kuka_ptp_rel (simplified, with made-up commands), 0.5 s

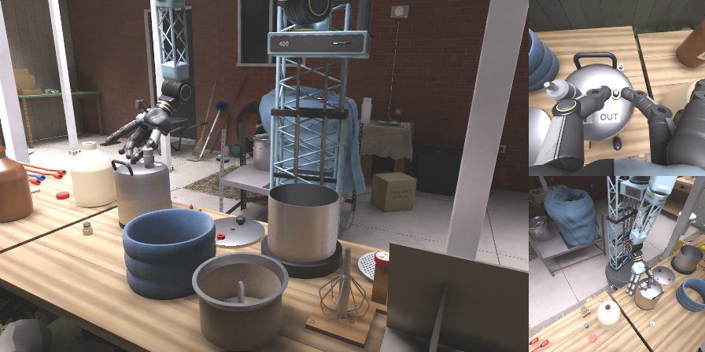R joints 41 69 -13 116 -34 -53 100, 536 -464 233, 66 -23 -72, -33 -94 0, 15, tips 0 -21 176, 30 125 157, 0 17 178, -30 121 160. Torso joints 823. Camera 1492 297 507, -91 -29 -29, -31 95 1

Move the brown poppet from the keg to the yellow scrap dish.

PTP_REL {A1 -0.01, A2 -0.07, A3 0.07, A4 0.04, A5 0.22, A6 0.27, A7 0.07}
GRIP(0.0)
SET_thumb({thumb_x 0.0, thumb_y 5.2, thumb_z -1.2})
SET_index({index_x 0.0, index_y -2.1, index_z 1.8})
SET_middle({middle_x 0.0, middle_y -8.5, middle_z -2.8})
SET_ring({ring_x 0.0, ring_y -1.8, ring_z 2.6})
